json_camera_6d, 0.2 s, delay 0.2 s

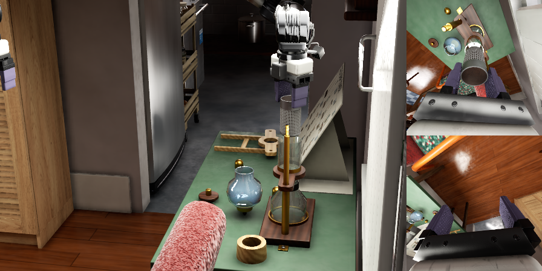R -519 -132 1664, 3 93 36, -90 -14 42, 94. L 208 -87 1612, 2 93 37, 55 30 -78, 48. Base. Camera 845, -3 -93 -36
{"right": {"position": [-0.519, -0.132, 1.664], "rotation": [-0.445, 0.336, -0.830, -0.895, -0.139, 0.423], "gripper": 0.094}, "left": {"position": [0.208, -0.087, 1.612], "rotation": [0.838, -0.219, 0.500, 0.546, 0.296, -0.784], "gripper": 0.048}, "base": [0.000, 0.000, 0.000]}

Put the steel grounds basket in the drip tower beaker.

{"right": {"position": [-0.519, -0.132, 1.664], "rotation": [-0.445, 0.336, -0.830, -0.895, -0.139, 0.423], "gripper": 0.094}, "left": {"position": [0.209, -0.072, 1.618], "rotation": [0.838, -0.219, 0.500, 0.546, 0.296, -0.784], "gripper": 0.037}, "base": [0.000, 0.000, 0.000]}
